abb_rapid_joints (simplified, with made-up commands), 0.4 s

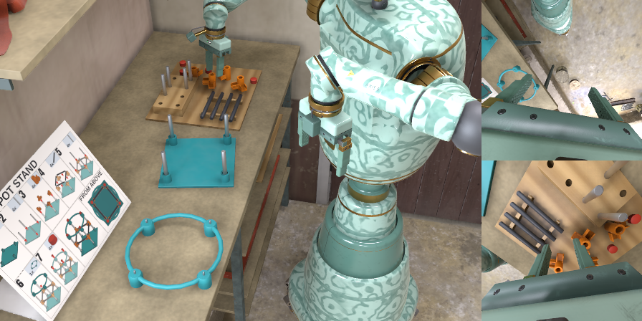R joints 100 105 -119 106 -114 73 -38, 281 -548 110, 11 7 -99, 33 -94 -3, 44. L joints 147 60 -120 131 155 -107 111, 312 253 379, 0 0 -100, -23 97 0, 110. Torso joints 416. Base. Camera 807 1109 1228, -26 -71 -66, -93 37 -4
T_ROB_R: MoveAbsJ [99.9,104.7,-118.8,106.0,-114.3,73.3,-38.1], v10, fine, tool0;
T_ROB_R: g_MoveTo 43.6;
T_ROB_L: MoveAbsJ [147.4,60.3,-119.5,131.0,154.5,-107.3,111.1], v10, fine, tool0;
T_ROB_L: g_MoveTo 110.0;
Set_torso [415.6];
Set_base [0.0,0.0,0.0];

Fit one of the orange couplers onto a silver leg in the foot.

T_ROB_R: MoveAbsJ [99.2,94.6,-123.4,77.7,-92.5,68.2,-79.0], v300, fine, tool0;
T_ROB_L: MoveAbsJ [147.4,60.2,-119.5,131.0,154.6,-107.4,111.1], v10, fine, tool0;
Set_base [-0.1,0.0,0.0];
